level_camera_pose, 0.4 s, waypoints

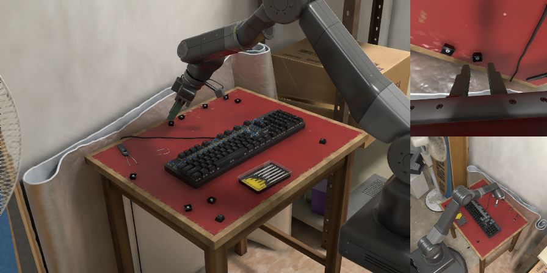R -132 670 1331, -53 85 6, -11 0 -99, 27. Base. Camera 710, -2 49 87, 100 5 0
R467667583447585506489500401027 B500500500

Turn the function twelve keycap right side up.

R468673583447585507486500401027
